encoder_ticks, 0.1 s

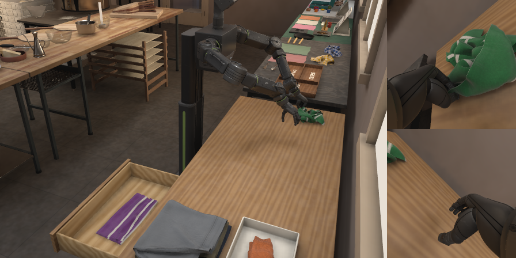R joints 87 45 -114 100 42 -48 75, 569 -182 956, 0 0 -100, 100 9 0, 55, tips 13 5 104, 18 73 106, 3 73 105, -11 73 102, -23 75 92. L joints 71 40 -115 82 27 -46 100, 575 255 831, 2 0 -100, -96 -28 -2, 0, tips 13 -29 103, 18 -39 104, 4 -35 104, -10 -39 103, -24 -40 91. Torso joints 826. Base. Camera 781 -1903 1836, -36 79 -49, 91 42 1
3033,2560,756,3187,2530,1504,2907,55,13,5,104,18,73,106,3,73,105,-11,73,102,-23,75,92,2857,2508,738,2977,2361,1527,3186,0,13,-29,103,18,-39,104,4,-35,104,-10,-39,103,-24,-40,91,826,0,0,2048

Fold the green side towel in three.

3033,2560,756,3188,2529,1504,2907,55,13,5,104,18,73,106,3,73,105,-11,73,102,-23,74,92,2873,2537,742,3032,2333,1500,3191,0,16,-57,90,15,-22,95,4,-29,100,-10,-38,103,-23,-39,91,826,0,0,2048
